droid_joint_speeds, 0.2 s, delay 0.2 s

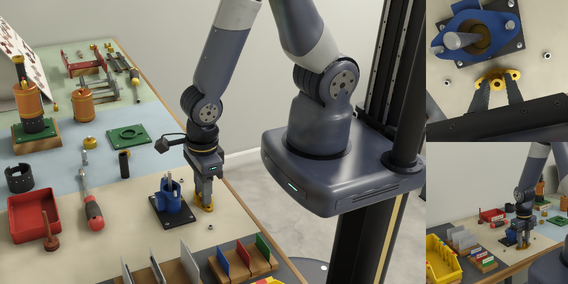R joints 0 37 121 0 23 0, 355 1 881, -1 0 -100, 0 -100 0, 29. Torso joints 563. Base. Camera 667 758 1519, -35 -78 -52, -91 40 0

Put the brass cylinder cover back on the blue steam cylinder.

[0.00, 0.00, 0.00, 0.00, 0.00, 0.00, 1.00, 0.000, 0.000, 0.000, 0.00]
